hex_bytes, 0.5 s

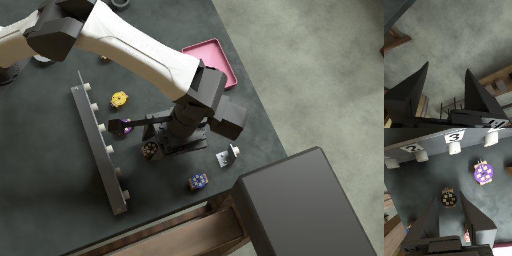R -32 890 285, -24 97 -10, -37 0 93, 46. L 215 803 826, -5 100 1, 41 1 91, 75. Camera 1717, 6 94 35, 100 -6 0

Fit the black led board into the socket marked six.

8168057C37F480E7FDC07800800800800800800000
